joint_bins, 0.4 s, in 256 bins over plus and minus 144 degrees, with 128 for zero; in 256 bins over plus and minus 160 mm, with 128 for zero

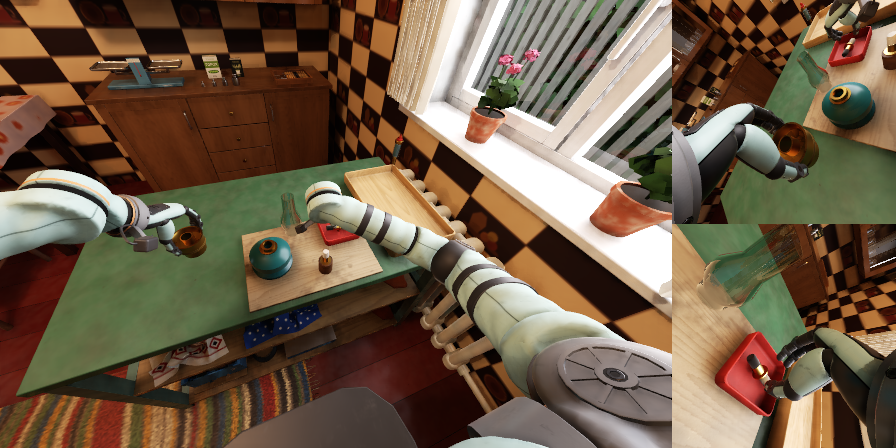R joints 54 35 -41 96 52 -118 86, 580 -204 840, 0 -33 -94, 99 -11 4, 32, tips 12 17 104, 18 62 105, 3 61 105. L joints 86 69 -75 114 84 -61 60, 525 139 943, 0 0 -100, -87 50 0, 51, tips 12 -7 105, 18 -71 105, 3 -70 105. Torso joints 205. Base. Camera 154 -38 1326, 62 -26 -74, -33 -94 5

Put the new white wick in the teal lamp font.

121 131 134 139 129 132 135 101 128 128 128 128 128 128 128 128 128 128 128 128 128 128 128 128 114 128 128 128 128 128 128 128 128 128 128 128 128 128
